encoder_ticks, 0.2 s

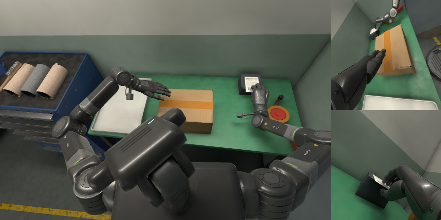R joints 56 55 -100 76 -58 -54 148, 604 -406 76, 81 -10 -58, 57 -7 82, 17, tips 15 31 124, 21 63 125, 4 64 125, -13 64 122, -27 66 110. L joints 66 44 -59 97 88 -75 -28, 475 155 199, -3 8 -100, -29 95 9, 29, tips 55 -104 74, 26 -143 97, 4 -153 102, -18 -145 98, -40 -123 85. Torso joints 329. Base. Camera -51 -33 945, 53 12 -84, 4 -99 -12
2685,2675,906,2915,1388,1428,3732,17,15,31,124,21,63,125,4,64,125,-13,64,122,-27,66,110,2798,2554,1374,3149,3052,1189,1732,29,55,-104,74,26,-143,97,4,-153,102,-18,-145,98,-40,-123,85,329,0,0,2048

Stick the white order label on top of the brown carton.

2686,2674,907,2915,1389,1429,3731,10,15,36,124,21,58,125,4,60,125,-13,58,122,-27,60,110,2798,2554,1374,3149,3052,1189,1732,29,55,-104,74,26,-143,97,4,-153,102,-17,-144,98,-40,-123,85,329,0,0,2048
